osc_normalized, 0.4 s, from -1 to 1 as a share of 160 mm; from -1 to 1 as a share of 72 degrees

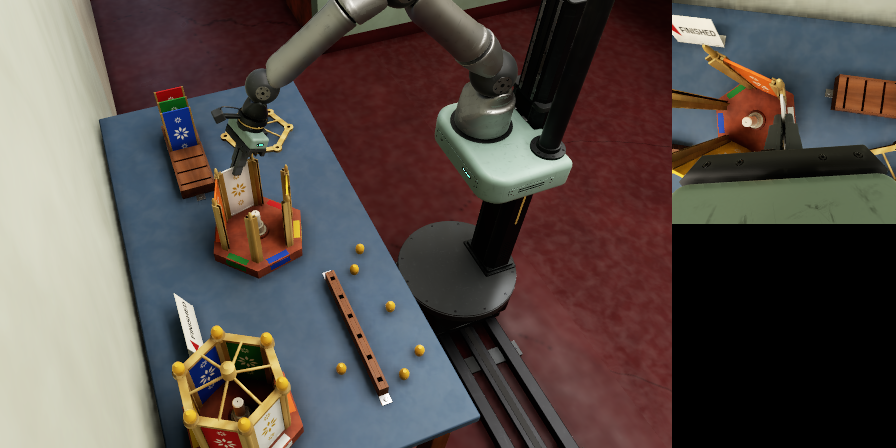R 703 -31 181, 41 10 -90, 22 -97 0, 4. Camera 852 1023 1202, -23 -60 -76, -93 36 0

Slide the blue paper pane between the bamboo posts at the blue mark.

[0.000, 0.000, -0.002, 0.001, 0.003, 0.000, 0.71]
